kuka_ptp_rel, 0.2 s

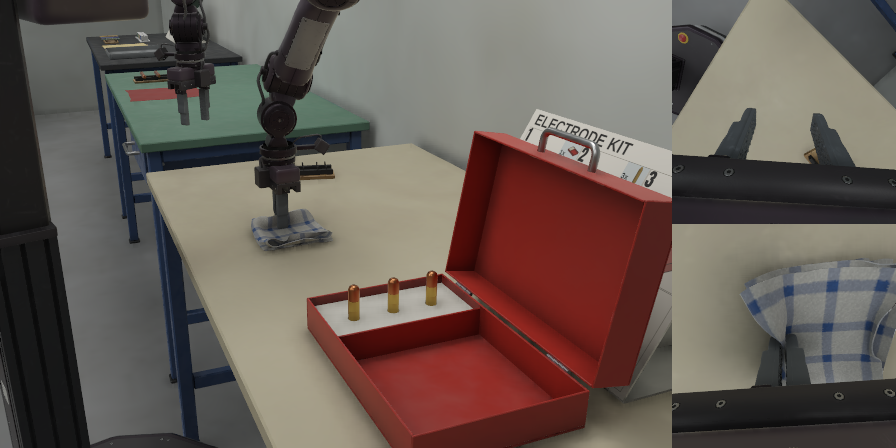R joints 70 19 -125 88 -48 -18 -10, 361 -84 838, 0 0 -100, -20 -98 0, 4. L joints 81 70 -112 108 -61 -12 56, 382 339 969, 0 0 -100, 94 35 0, 55. Torso joints 916. Base. Camera -304 -1238 1333, 53 77 -35, 82 -57 -1

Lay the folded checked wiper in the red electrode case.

R: PTP_REL {A1 2.19, A2 2.08, A3 0.83, A4 4.13, A5 -2.02, A6 -0.43, A7 1.39}
R: GRIP(6.1)
L: PTP_REL {A1 -0.01, A2 0.14, A3 -0.02, A4 0.07, A5 0.07, A6 -0.02, A7 -0.09}
